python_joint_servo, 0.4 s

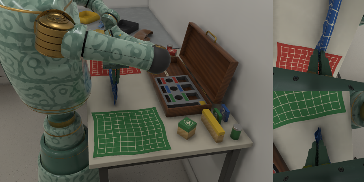R joints 79 12 -100 122 -142 105 -6, 263 1 938, -2 0 -100, -100 9 2, 3. L joints 66 61 -86 140 -149 105 -49, 284 225 939, -1 0 -100, -100 9 1, 4. Torso joints 380. Base. Camera 103 -958 1537, 21 80 -56, 97 -25 1
right.servo_j([1.385, 0.201, -1.751, 2.128, -2.480, 1.827, -0.099])
right.gripper.move(0.003)
left.servo_j([1.145, 1.068, -1.498, 2.446, -2.593, 1.841, -0.858])
left.gripper.move(0.004)
torso.move(0.380)
base.move(0.000, 0.000, 0.000)

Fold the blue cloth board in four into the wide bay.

right.servo_j([1.339, 0.238, -1.742, 1.984, -2.398, 1.744, -0.238])
right.gripper.move(0.002)
left.servo_j([1.137, 0.991, -1.506, 2.262, -2.520, 1.815, -0.948])
left.gripper.move(0.003)
